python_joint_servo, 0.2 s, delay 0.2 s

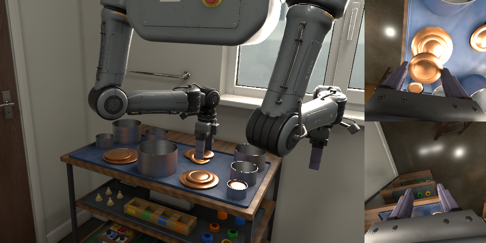R joints -18 -11 17 118 -30 -99 -79, 308 -276 188, -1 0 -100, -100 1 1, 55. L joints -15 9 -29 108 1 -92 -60, 296 104 142, 0 1 -100, 100 2 0, 76. Torso joints 703. Base. Camera -666 -299 576, 85 44 -29, 47 -88 3
right.servo_j([-0.312, -0.187, 0.301, 2.060, -0.531, -1.733, -1.383])
right.gripper.move(0.055)
left.servo_j([-0.254, 0.152, -0.504, 1.893, 0.010, -1.599, -1.040])
left.gripper.move(0.076)
torso.move(0.703)
base.move(0.000, 0.000, 0.000)

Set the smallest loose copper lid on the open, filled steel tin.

right.servo_j([-0.312, -0.188, 0.302, 2.060, -0.531, -1.733, -1.385])
left.servo_j([-0.093, 0.099, -0.785, 1.732, 0.057, -1.596, -0.822])
left.gripper.move(0.070)
